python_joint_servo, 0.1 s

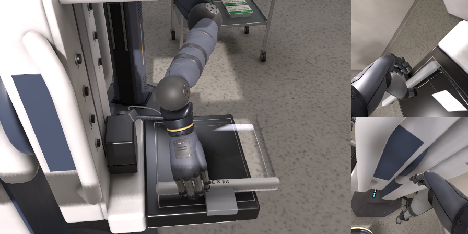R joints 119 8 -93 109 -99 89 -78, 436 70 311, 0 0 -100, 100 0 0, 96, tips 15 -12 123, 21 106 124, 4 106 125, -13 107 122, -28 104 102. L joints 63 43 -55 52 43 -69 21, 668 488 63, -23 17 -96, -93 -32 17, 49, tips 15 -15 124, 21 -79 125, 4 -79 125, -12 -79 122, -28 -81 109. Torso joints 572. Camera 1144 591 723, -70 -20 -68, -27 96 0
right.servo_j([2.071, 0.144, -1.623, 1.911, -1.731, 1.551, -1.369])
right.gripper.move(0.096)
right.move_thumb(0.015, -0.012, 0.123)
right.move_index(0.021, 0.106, 0.124)
right.move_middle(0.004, 0.106, 0.125)
right.move_ring(-0.013, 0.107, 0.122)
right.move_little(-0.028, 0.104, 0.102)
left.servo_j([1.103, 0.744, -0.961, 0.912, 0.750, -1.212, 0.359])
left.gripper.move(0.049)
left.move_thumb(0.015, -0.015, 0.124)
left.move_index(0.021, -0.079, 0.125)
left.move_middle(0.004, -0.079, 0.125)
left.move_ring(-0.012, -0.079, 0.122)
left.move_little(-0.028, -0.081, 0.109)
torso.move(0.572)

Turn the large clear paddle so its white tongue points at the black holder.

left.servo_j([1.080, 0.734, -0.961, 0.890, 0.743, -1.179, 0.361])
left.gripper.move(0.040)
left.move_thumb(0.015, -0.020, 0.124)
left.move_index(0.021, -0.074, 0.125)
left.move_middle(0.004, -0.074, 0.125)
left.move_ring(-0.012, -0.074, 0.122)
left.move_little(-0.028, -0.076, 0.109)
